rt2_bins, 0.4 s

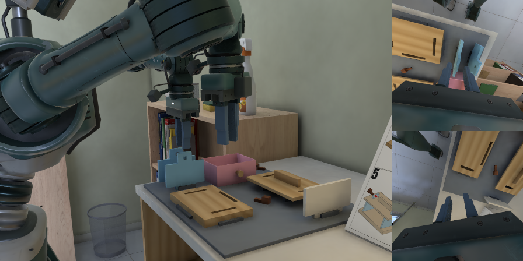R 391 -192 202, 0 0 -100, 77 64 0, 28. L 381 97 134, 0 0 -100, -14 99 0, 28. Base. Camera 122 -857 347, 29 94 -18, 95 -30 -4

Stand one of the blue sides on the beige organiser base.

0 152 127 118 128 127 72 190 128 128 128 128 128 128 190 128 128 128
